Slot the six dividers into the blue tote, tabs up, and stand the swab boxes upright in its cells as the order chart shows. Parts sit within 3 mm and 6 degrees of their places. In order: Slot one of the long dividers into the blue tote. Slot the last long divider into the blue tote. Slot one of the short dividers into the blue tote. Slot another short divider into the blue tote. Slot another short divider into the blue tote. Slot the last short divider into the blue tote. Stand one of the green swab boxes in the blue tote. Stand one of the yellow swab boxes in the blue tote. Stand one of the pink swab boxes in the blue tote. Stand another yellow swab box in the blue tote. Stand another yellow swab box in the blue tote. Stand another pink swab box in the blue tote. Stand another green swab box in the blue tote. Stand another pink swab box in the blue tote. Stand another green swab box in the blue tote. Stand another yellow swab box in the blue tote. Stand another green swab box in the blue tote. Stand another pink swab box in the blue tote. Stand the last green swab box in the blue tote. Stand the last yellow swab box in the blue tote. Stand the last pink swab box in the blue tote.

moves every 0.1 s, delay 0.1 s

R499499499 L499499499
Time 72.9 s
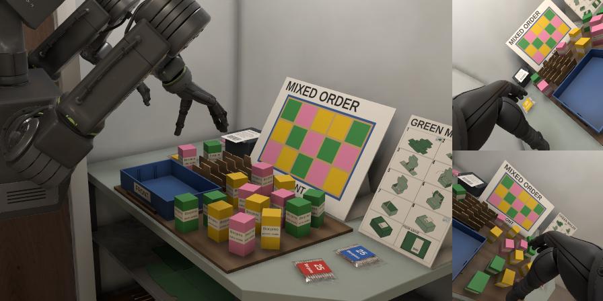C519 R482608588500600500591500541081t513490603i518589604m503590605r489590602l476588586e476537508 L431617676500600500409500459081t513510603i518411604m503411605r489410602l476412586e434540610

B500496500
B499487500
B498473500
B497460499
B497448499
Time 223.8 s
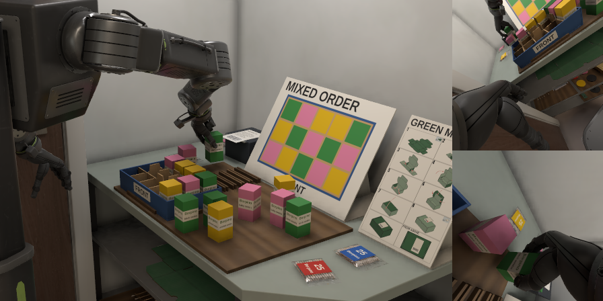C519 R485650691547588510462510592038t511511604i520561606m505561605r492535549l482534545e487575601 L388659622496600493433492426081t513510603i518411604m503410605r489410602l476412586e322611556

R499520499
R499520499
R499513499
R499507499
hold
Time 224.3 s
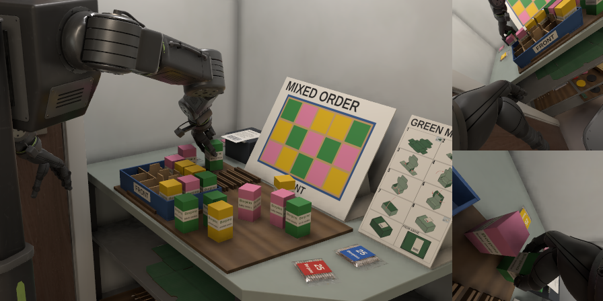C519 R485657691546588510462510592038t511511604i520561606m505561605r492535549l482534545e484580601 L388659623496600493433492426081t513510603i518411604m503410605r489410602l476412586e322611556

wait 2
R501499498t500505499i500497499m500498499
Rt500502500i500499500m500499500
R501499497t500499500i500501500m500501500
R501499497t500499500i500502500m500502500
R501499496t500498500i500502500m500502500
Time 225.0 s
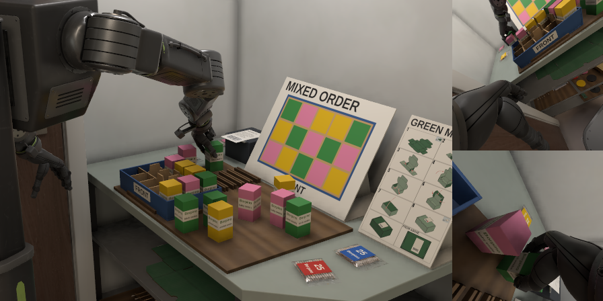C519 R485657691546588510462510592040t511509604i520562606m505562605r492535549l482534545e484580601 L388659622496600493433492426081t513510603i518411604m503410605r489410602l476412586e322611556

R501498497500500501500t500498500i500503500m500503500
R501492498499500505500t500495500i500507500m500507500r500500501l500500501e505492501
R502486499498500510500t501491500i500513500m500512500r500500502
R504482500497500515500t502494500i500510500
R506480500496500520500t502499500r500500502l500500501
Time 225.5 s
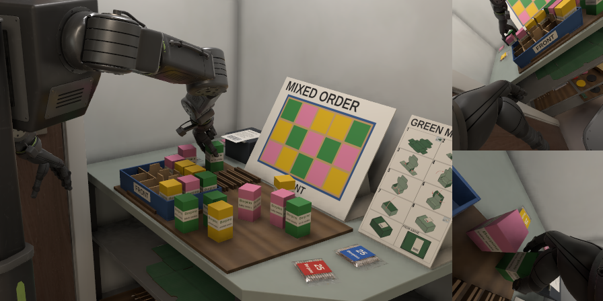C519 R485654690541591509461509592057t511502604i520572606m505572605r492535551l482534546e487577600 L388659622496600493433492426081t513510603i518411604m503410605r489410602l476412586e322612556

R507480501495500522500l500500501
R506480501495500524500r500500502l500500501
R505481502495500524500l500500501
R504483501496500522500r500500502l500500501
R502488500497500516500l500500501
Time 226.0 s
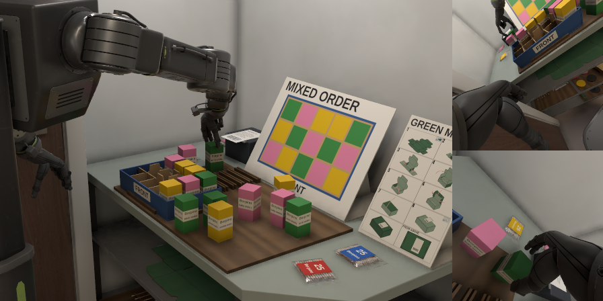C519 R487647691510599502460503592060t513503604i520575606m505575605r492535553l482534548e485578601 L388659622496600493433492426081t513510603i518411604m503410605r489410602l476412586e322612556

hold
Rr500499501
Rr500499501l501498502
Rr500499501
Rl500499501
R500502498t500505500i500497500m500496500
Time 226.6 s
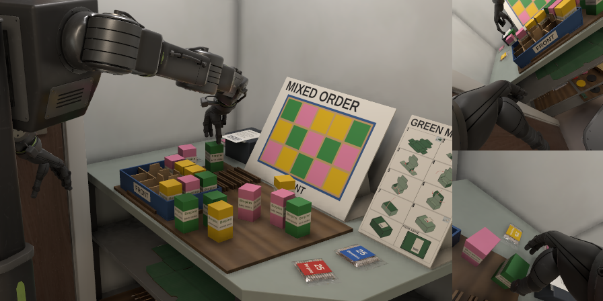C519 R487645691500600500460500592059t513503604i520575606m505575605r492534555l482533550e482578603 L388659622496600493433492426081t513510603i518411604m503410605r489410602l476412586e322612556

R500506496
R501510496
R501512496501500499500i500501500l501500500
R500510497t500506500i500499500m500497500r500500499l501500499
Rt500501500i500502500m500499500r499500500l501500500
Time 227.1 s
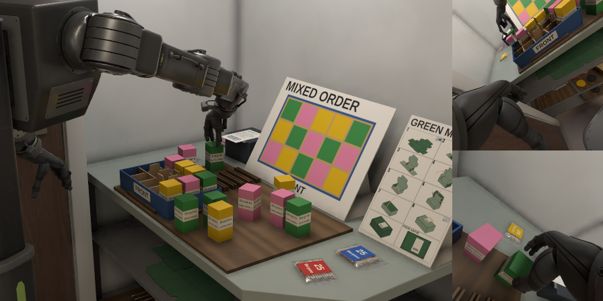C519 R488649690500600500460500592051t513509604i520573606m505571605r492534555l482533550e480580603 L388659622496600493433492426081t513510603i518411604m503410605r489410602l476412586e322612556

R499502498500500500500t500504500i500498500m500498500r500500499
Rt500497500m500501500r500500501l500500501
hold
hold
R500499499t500503500i500499500m500497500
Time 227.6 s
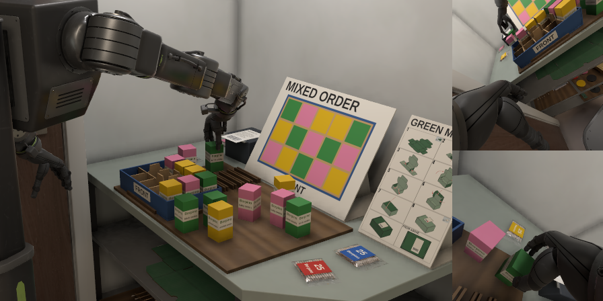C519 R488649690500600500460500592050t513508604i520571606m505570605r492534556l482533550e479581603 L388659622496600493433492426081t513510603i518411604m503410605r489410602l476412586e322612556

Rt500505500i500497500m500495500e484498509
Rt500505500m500495500
R498500498t500504500i500496500m500495500
Rt500504500i500496500m500495500
Rt500499500i500495500m500495500
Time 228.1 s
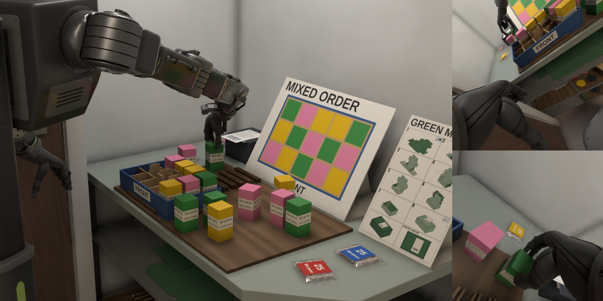C519 R488649691500600500460500592039t513513605i520566606m505564606r492534556l482533550e475580605 L388659622496600493433492426081t513510603i518411604m503410605r489410602l476412586e322611556

R500499498500500500500i500494500m501500500
Ri500494500
R500497498i500493500e504500500
R500494499t500505499i500497499m500497499r500500499l500500499e512499496
R500483499t501509499m499495499r500500497l500500498e529497489
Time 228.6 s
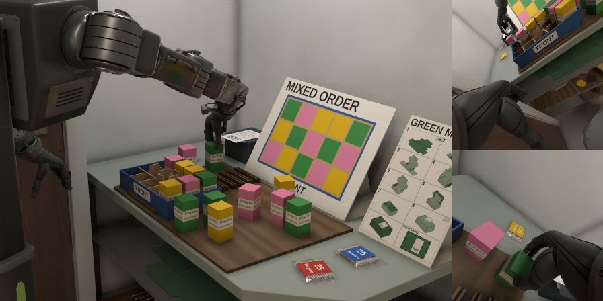C519 R488649691500600500460500592039t512510604i520561606m506564605r492534556l482533550e477580605 L388659623496600493433492426081t513510603i518411604m503410605r489410602l476412586e322611556

R500471499e538489485
R500456498i499496499l501500498
R499445497500499500500r500500498l501500498
R491443492499497500500r500500498
R482448487499494500500
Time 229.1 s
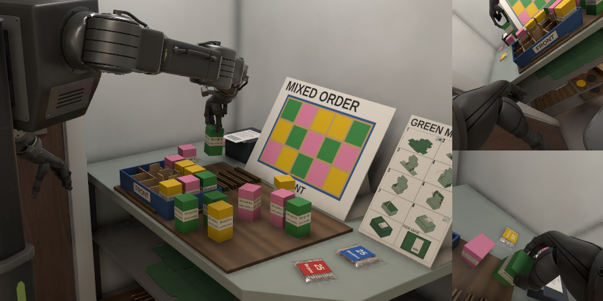C519 R488632690501600500459500591037t513512604i520562605m505562605r492534552l483533547e492572598 L388659622496600493433492426081t513510603i518411604m503410605r489410602l476412586e322611556

R469465477498493500500r500501498l500501499
R458481469498492500500
R450494463498492499500e521487483
R446498461498492499500
R446500461498493499500
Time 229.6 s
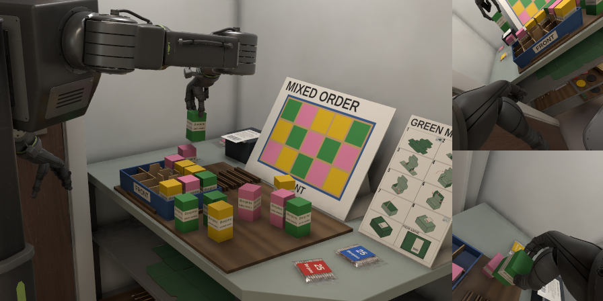C519 R471624679502600498450503586037t513512604i520562605m505562605r492535550l482534546e503565590 L388659622496600493433492426081t513510603i518411604m503410605r489410602l476412586e322611556

R449501464498493500500
R460506471t499507499r500501499l500500499
R472510481498496500500
R485510490
hold
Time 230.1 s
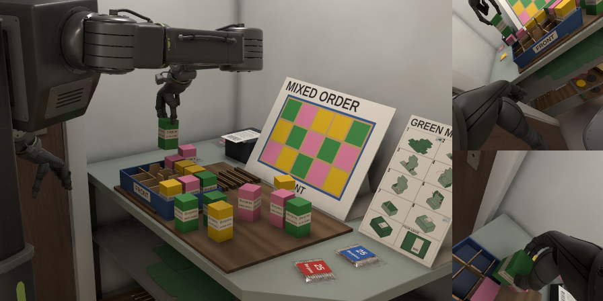C519 R456626668503600496444506583037t512512604i520562605m505562605r492535549l482534545e504564588 L388659622496600493433492426081t513510603i518411604m503410605r489410602l476412586e322612556

R497502498500499501500
hold
hold
hold
R498503500503500496500t501507500m501496499
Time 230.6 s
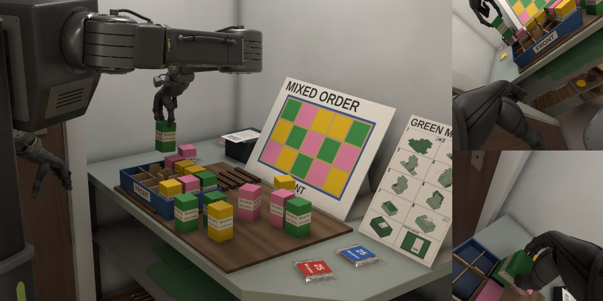C519 R455627667503600496443505582037t512512604i520562605m505562605r492535549l482534545e504565588 L388659622496600493433492426081t513510603i518411604m503410605r489410602l476412586e322611556

R497508501505500493500e498496503
R496513501505500493500
R497516500504500495500
R499516499
R500515499
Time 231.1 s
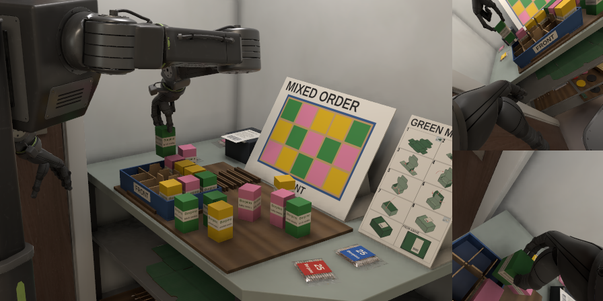C519 R455633668510599501444505583037t512512605i520562605m506562605r492535549l482534545e503565590 L388659622496600493433492426081t513510603i518411604m503410605r489410602l476412586e322612556

R500510499
hold
R499501499
hold
hold
R500505499499500499500
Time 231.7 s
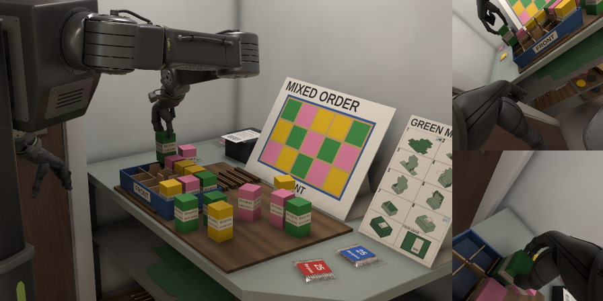C519 R455635668510599501444505583037t512512605i520562605m506562605r492535549l482534545e503567590 L388659622496600493433492426081t513510603i518411604m503410605r489410602l476412586e322612556

R500512500498500499500
R500522499
R499527499t502507499m499497499
R499527498
R499523499
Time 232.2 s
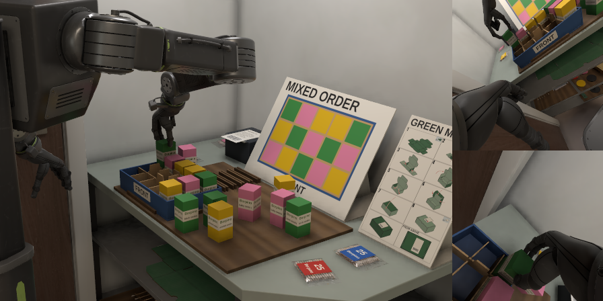C519 R455644668511599499444507582037t513512604i520562605m505562605r492535549l482534545e501572591 L388659622496600493433492426081t513510603i518411604m503410605r489410602l476412586e322612556

R499518499
R499513499
R500508499
R500503499
Rt499507500
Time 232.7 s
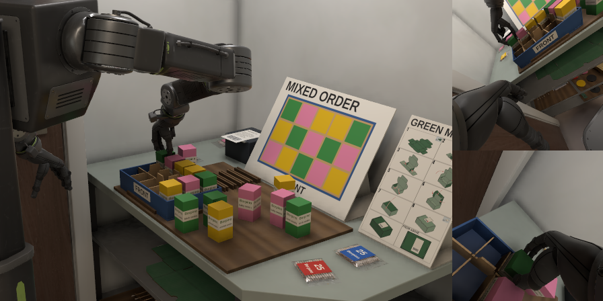C519 R455649668511599499444507582037t514512604i520562605m505562605r492535549l482534545e499575591 L388659622496600493433492426081t513510603i518411604m503410605r489410602l476412586e322612556

hold
hold
Rt500505500i500498500
R499500500t500502500i500499500m500499500
Rt501500500i500501500m500501500
Rt501499500i500502500m500502500
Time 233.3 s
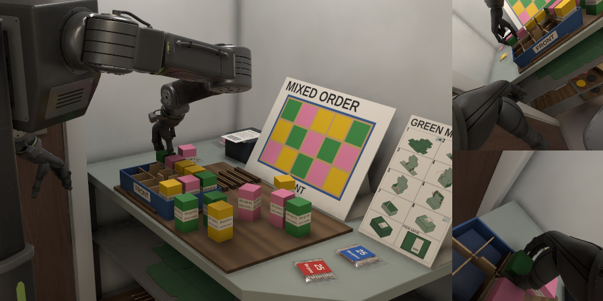C519 R454649668511599499444507582039t512511605i520562605m505562605r492535549l482534545e499575591 L388659622496600493433492426081t513510603i518411604m503410605r489410602l476412586e322612556

Rt501498500i500502500m500502500
R500498499t500498500i500503500m500503500
R500491499t500498500m500502500e502492501
R501484501500501500500
R507479507500504502500
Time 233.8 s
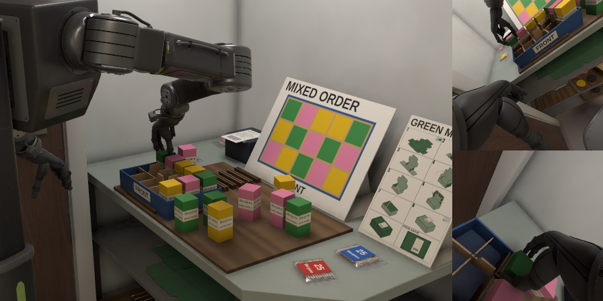C519 R454647668511599499444507583044t513508605i520565605m505565605r492535549l482534545e499573591 L388659622496600493433492426081t513510603i518411604m503410605r489410602l476412586e322612556

R516479514500507505500
R527488525501510507500t500501500i500502500m500502500r500500502l500500501
R535499532501511507500t500502500
R533506531501509506500l500500501
R527507525501507505500t500502499r500500502l500500501
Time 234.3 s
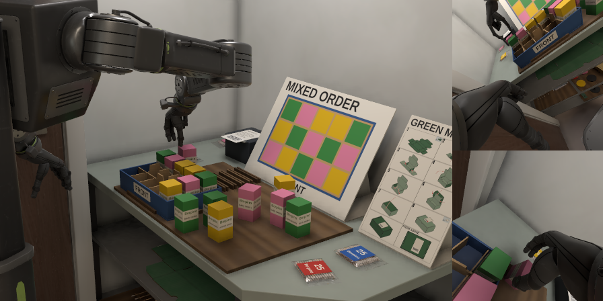C519 R465643678503600499454502589045t513509605i520567605m505567605r492535551l482534546e498574592 L388659622496600493433492426081t513510603i518411604m503410605r489410602l476412586e322612556

R516504514l500500501
R507502506t500501500l500500501
Rr499500502l500500501
Rl500500501
Rl500500501
Rr500499501l500500501
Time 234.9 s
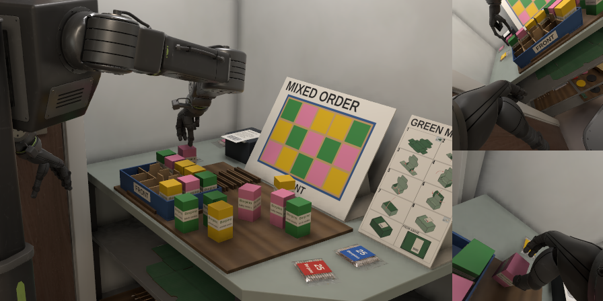C519 R469644682500600500457500590044t513511605i520567605m505567605r491535554l482534548e496576593 L388659622496600493433492426081t513510603i518411604m503410605r489410602l476412586e322611556

R500502499t500497500i500504500m500504500l500500501
R500507499
R500512499i500503500r500499501
R500514499501501500500l501500501
R500511499
hold
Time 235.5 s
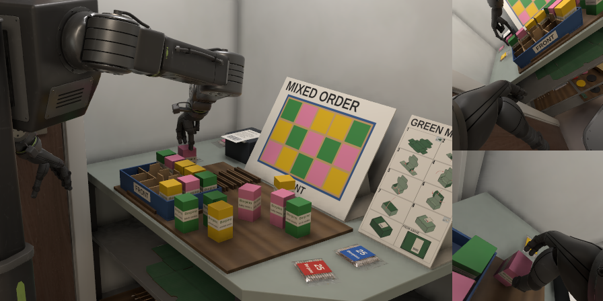C519 R469648682500600500457500591050t513508605i520571605m505571605r491534556l482534549e494579593 L388659622496600493433492426081t513510603i518411604m503410605r489410602l476412586e322612556

R499502499l500499501
hold
hold
R499500499t500504500i500495500m500495500
R499501500499499500500
Rt500504500i500495500m500495500
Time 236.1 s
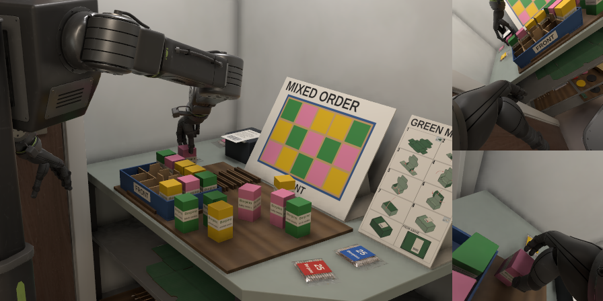C519 R469650682500600500458500591044t513511605i520567605m505567605r491533556l482533550e494580594 L388659622496600493433492426081t513510603i518411604m503410605r489410602l476412586e322612556

Rt500504500i500495500m500495500
Rt500504500i500495500m500495500
Rt499500500i500495500m500495500
Rt500503500i500499500m500499500
Rt500507499i499499500r500500498l501500498
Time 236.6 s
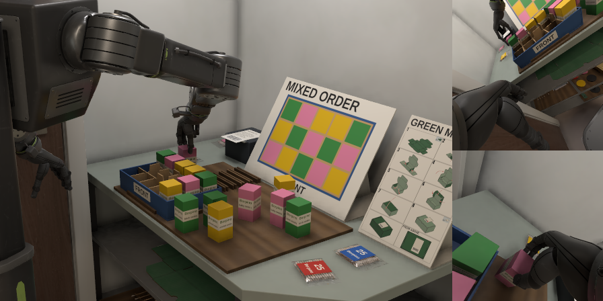C519 R469650682500600499457500590039t513511605i520563606m505563605r491533556l482533550e493580594 L388659622496600493433492426081t513510603i518411604m503410605r489410602l476412586e322612556

R500498499
R499494499t501508499i500497499m500497499r500500497
R499481499i500495499m500496499l500500498e507487500
R499466499m500495499r500500498e512478499
R500449499m500496499r500500498l500500498e516468499
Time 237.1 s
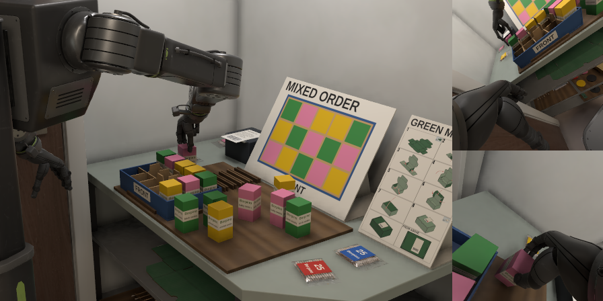C519 R468645682500600500457500590037t513514605i520563605m505563605r491533553l482533547e495576594 L388659623496600493433492426081t513510603i518411604m503410605r489410602l476412586e322612556

R499439496500499500500
R496443482499497500500
R493455465499496499500t500507499r500501499l500501499
R489473447498495499500
R487486435498495499500
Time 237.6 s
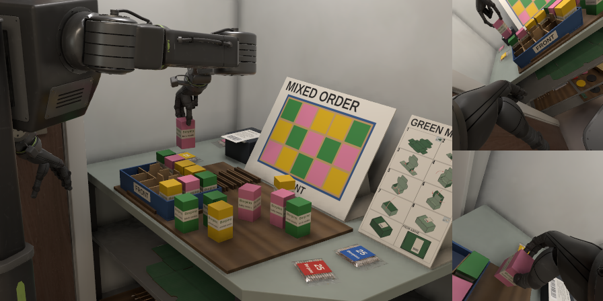C519 R467626676501600499454501589037t513513605i520563605m505563605r492534551l482533546e506564587 L388659623496600493433492426081t513510603i518411604m503410605r489410602l476412586e322612556

R485495429498494500500e530489458
R485500427498494500500r500501499e527491457
R484501427498494500500
R484501427498495500500
R484501428498495500500
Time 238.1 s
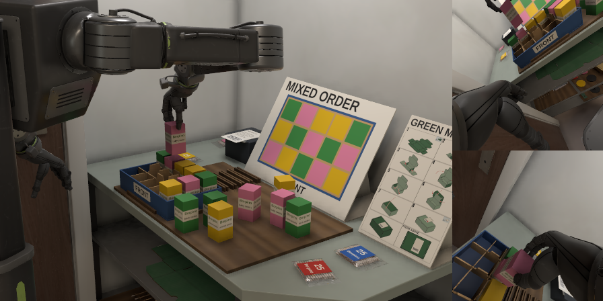C519 R461624648503600498448503585037t513513605i520563605m505563605r492535550l482534545e517560569 L388659622496600493433492426081t513510603i518411604m503410605r489410602l476412586e322612556

R484502430498495500500
R487506443498495500500
R490510460
R495510478498498500500
hold
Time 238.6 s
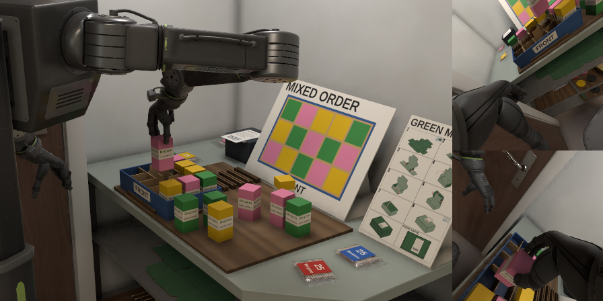C519 R456626623503600497443504582037t513513605i520563605m505563605r492535550l482534545e521563556 L388659622496600493433492426081t513510603i518411604m503410605r489410602l476412586e322612556

hold
hold
R498500499
hold
hold
R498508499500499500500
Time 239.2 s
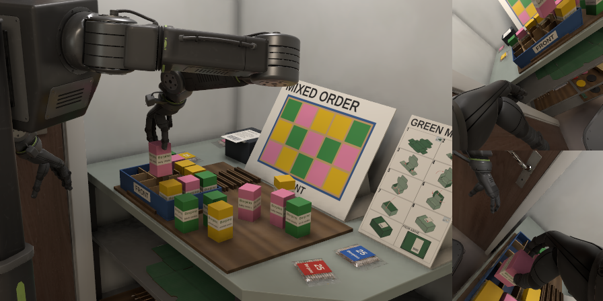C519 R456627623503600496443505582037t513513605i520563605m505563605r492535550l482534545e521563556 L388659622496600493433492426081t513510603i518411604m503410605r489410602l476412586e322612556

R498517499501499499500e498506504
R498526499
R499528500
R499531499
R499531500
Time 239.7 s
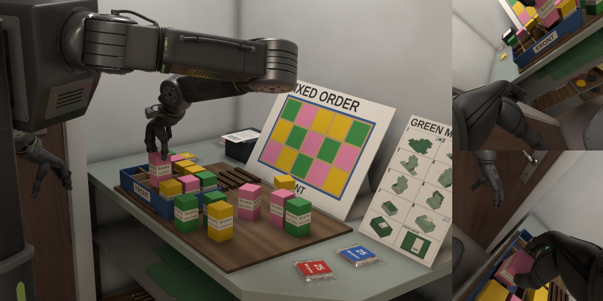C519 R456637623504600496442505581037t513513605i520563605m505563605r492535550l482534545e519567557 L388659622496600493433492426081t513510603i518411604m503410605r489410602l476412586e322612556

R499531499
R499529499
R499523499
R499517499
R499509500
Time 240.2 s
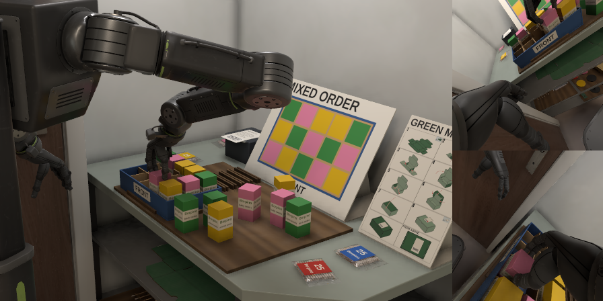C519 R455648623504600496442505581037t513513605i520563605m505563605r492535550l482534545e518574558 L388659622496600493433492426081t513510603i518411604m503410605r489410602l476412586e322612556

hold
hold
hold
Rt500504500i500499500m500499500
R499500500t501500500i500501500m500500501
Rt500499500m500501500
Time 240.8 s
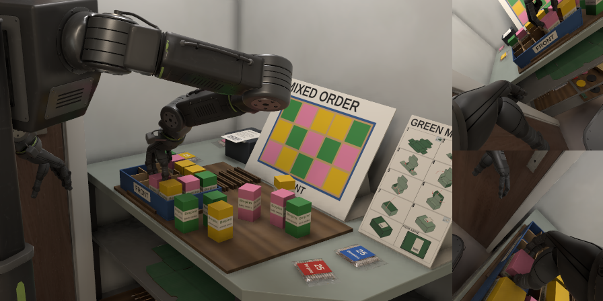C519 R455649623504600496442505581039t513512605i520564605m505564605r492535550l482534545e517575558 L388659622496600493433492426081t513510603i518411604m503410605r489410602l476412586e322612556

Rt500499500i500502500m500502500
Rt500498500i500502500m500503499
R500498500i500502500m500502500
R500491500
R500483500
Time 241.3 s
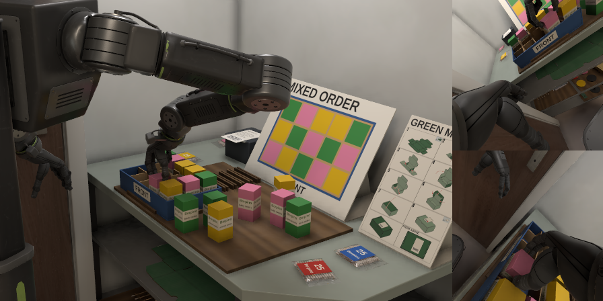C519 R455648623504600496442505581043t513510605i520566605m505566605r492535550l482534545e517574559 L388659622496600493433492426081t513510603i518411604m503410605r489410602l476412586e322612556

R499475499
R498473499i500501500m500501500r500500501
R499479499t500501500r500500502l500500501
R499488499i500501500r500500503l500500502
Ri500501500l500500503
